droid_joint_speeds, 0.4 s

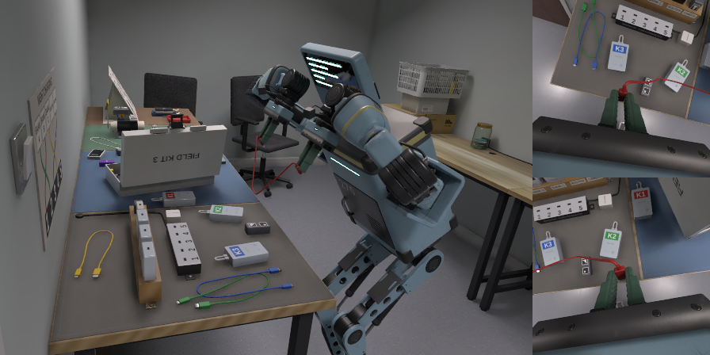R joints 152 36 -75 121 -80 103 87, 427 -128 259, 46 -1 -89, 0 -100 1, 15. L joints 148 38 -69 123 -81 107 86, 425 147 260, 46 -1 -89, 0 -100 1, 11. Torso joints 320. Base. Camera 973 1096 630, -40 -85 -35, -92 39 9

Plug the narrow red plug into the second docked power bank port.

[0.00, 0.00, 0.00, 0.00, 0.00, 0.00, 0.00, 1.00, 0.00, 0.00, 0.00, 0.00, 0.00, 0.00, 0.00, 1.00, 0.000, 0.040, 0.134, -0.056]
